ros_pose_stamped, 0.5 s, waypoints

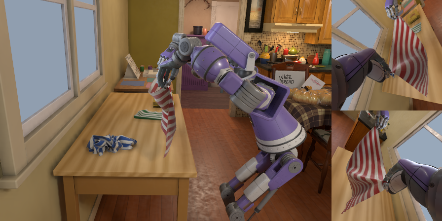R 509 -200 1190, 26 0 -97, 47 87 13, 0, tips 16 43 121, 21 57 124, 4 58 124, -12 56 122. L 505 215 1192, 26 1 -96, -49 86 -13, 0, tips 15 -45 121, 21 -57 125, 4 -52 123, -13 -51 121. Base. Camera 517 1385 1450, -1 -95 -30, -100 1 2
right_pose: {position: {x: 0.5087, y: -0.1998, z: 1.1897}, orientation: {x: 0.251, y: 0.959, z: 0.035, w: 0.127}}
right_gripper: {position: 0.0000}
right_thumb: {thumb_x: 0.0160, thumb_y: 0.0429, thumb_z: 0.1211}
right_index: {index_x: 0.0209, index_y: 0.0575, index_z: 0.1241}
right_middle: {middle_x: 0.0036, middle_y: 0.0583, middle_z: 0.1238}
right_ring: {ring_x: -0.0122, ring_y: 0.0558, ring_z: 0.1217}
left_pose: {position: {x: 0.5050, y: 0.2147, z: 1.1924}, orientation: {x: -0.261, y: 0.956, z: -0.032, w: 0.129}}
left_gripper: {position: 0.0000}
left_thumb: {thumb_x: 0.0150, thumb_y: -0.0453, thumb_z: 0.1215}
left_index: {index_x: 0.0209, index_y: -0.0571, index_z: 0.1251}
left_middle: {middle_x: 0.0043, middle_y: -0.0524, middle_z: 0.1230}
left_ring: {ring_x: -0.0127, ring_y: -0.0514, ring_z: 0.1213}
base: {forward: 0.0000, left: 0.0000, turn_left: 0.000}

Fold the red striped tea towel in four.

right_gripper: {position: 0.0002}
right_thumb: {thumb_x: 0.0163, thumb_y: 0.0499, thumb_z: 0.1183}
right_index: {index_x: 0.0206, index_y: 0.0515, index_z: 0.1220}
right_middle: {middle_x: 0.0037, middle_y: 0.0565, middle_z: 0.1231}
right_ring: {ring_x: -0.0122, ring_y: 0.0557, ring_z: 0.1217}
left_pose: {position: {x: 0.5047, y: 0.2150, z: 1.1927}, orientation: {x: -0.261, y: 0.956, z: -0.032, w: 0.129}}
left_gripper: {position: 0.0001}
left_thumb: {thumb_x: 0.0166, thumb_y: -0.0535, thumb_z: 0.1185}
left_index: {index_x: 0.0203, index_y: -0.0481, index_z: 0.1219}
left_middle: {middle_x: 0.0044, middle_y: -0.0523, middle_z: 0.1236}
left_ring: {ring_x: -0.0127, ring_y: -0.0522, ring_z: 0.1213}
base: {forward: 0.0000, left: -0.0001, turn_left: 0.000}
